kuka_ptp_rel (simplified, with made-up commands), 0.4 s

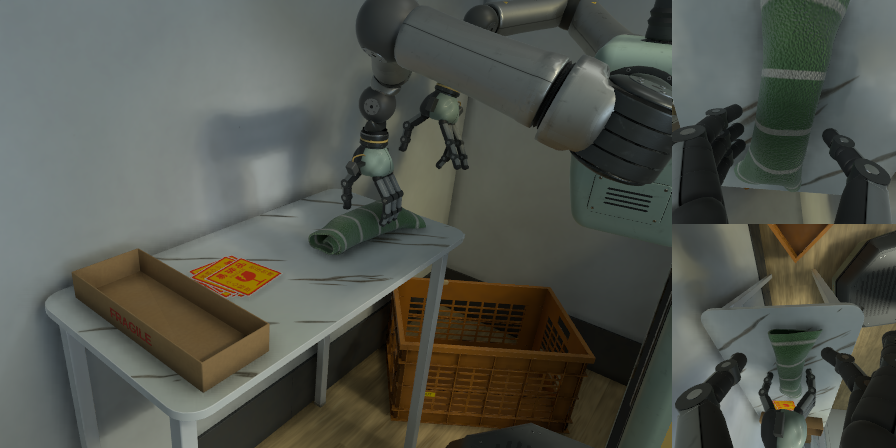R joints 128 57 -122 126 -64 11 -11, 478 -225 155, 19 21 -96, -97 19 -15, 86, tips 0 -53 145, 23 102 129, 0 51 147, -23 103 129. L joints 107 -1 -115 83 -67 19 -14, 527 -45 59, 0 0 -100, 99 -14 0, 92, tips 0 55 146, 23 -55 147, 0 -54 147, -23 -54 147. Torso joints 594. Base. Camera 85 960 516, 42 -81 -41, -87 -48 6

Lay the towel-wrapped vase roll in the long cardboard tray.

R: GRIP(86.5)
L: PTP_REL {A1 -1.56, A2 -0.41, A3 -0.77, A4 -0.72, A5 0.84, A6 -1.17, A7 -0.17}
L: GRIP(83.9)
L: SET_thumb({thumb_x 0.0, thumb_y 1.2, thumb_z -0.1})
L: SET_index({index_x 0.0, index_y 4.5, index_z -0.1})
L: SET_middle({middle_x 0.0, middle_y 5.8, middle_z -0.1})
L: SET_ring({ring_x 0.0, ring_y 4.9, ring_z -0.1})
